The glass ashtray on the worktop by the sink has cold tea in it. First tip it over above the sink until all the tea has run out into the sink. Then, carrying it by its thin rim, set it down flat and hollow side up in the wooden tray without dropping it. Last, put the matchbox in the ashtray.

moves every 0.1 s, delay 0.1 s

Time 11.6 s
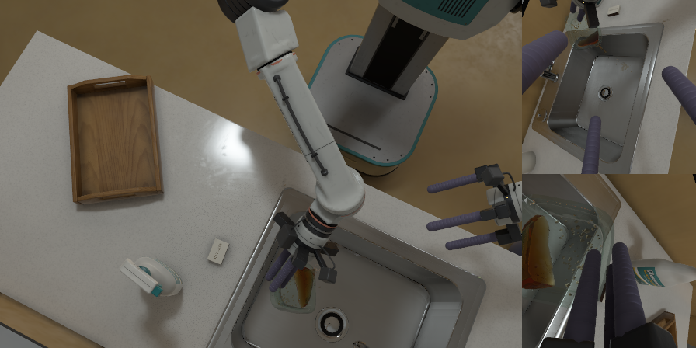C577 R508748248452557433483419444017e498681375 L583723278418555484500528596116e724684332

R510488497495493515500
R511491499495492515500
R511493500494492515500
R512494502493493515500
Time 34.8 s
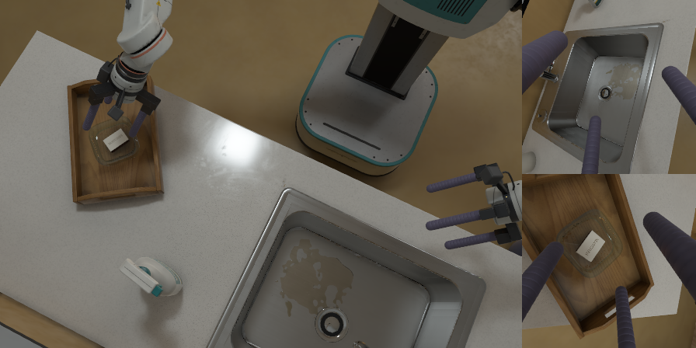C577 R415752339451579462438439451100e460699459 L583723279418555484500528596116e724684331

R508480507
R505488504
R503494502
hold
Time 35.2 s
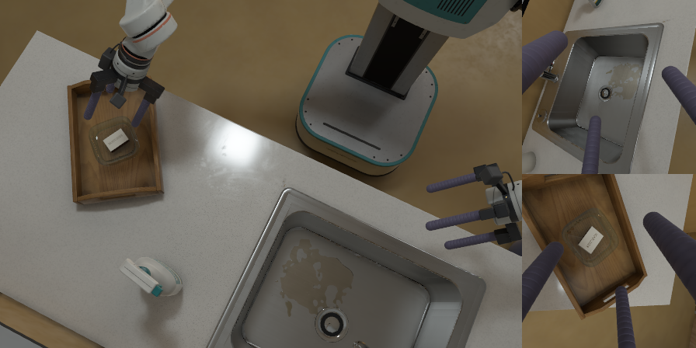C577 R418745341451579463438439451100e461698463 L583723279418555484500528596116e724684331

hold
hold
hold
hold
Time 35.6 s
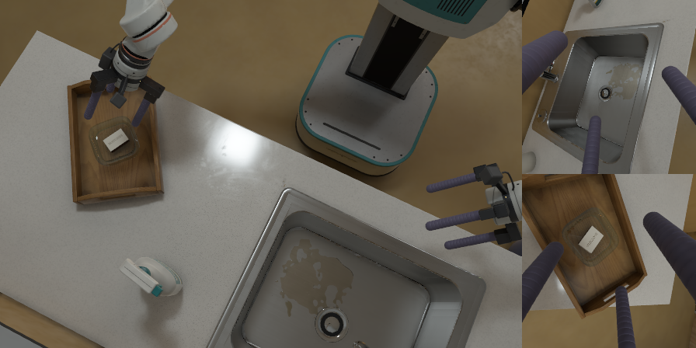C577 R418745341451579463438439451100e461698463 L583723279418555484500528596116e724684331

hold
hold
hold
hold
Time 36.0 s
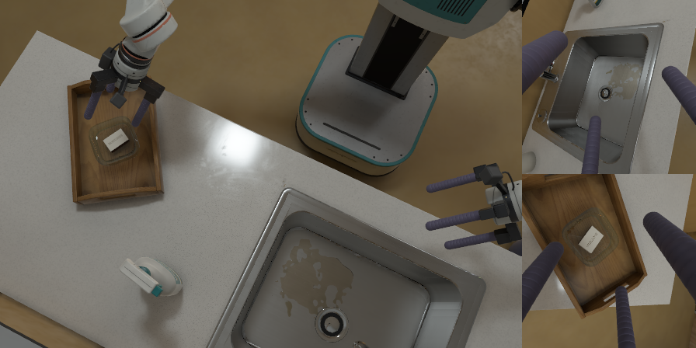C577 R418745341451579463438439451100e461698463 L583723279418555484500528596116e724684331

hold
hold
hold
hold
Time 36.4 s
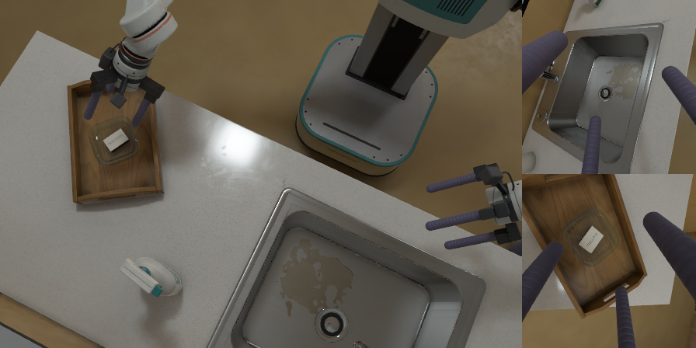C577 R418745341451579463438439451100e461698463 L583723279418555484500528596116e724684331

hold
hold
hold
hold
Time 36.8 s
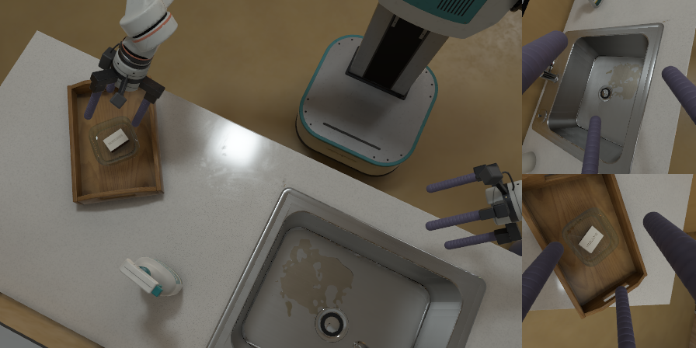C577 R418745341451579463438439451100e461698463 L583723279418555484500528596116e724684331

done
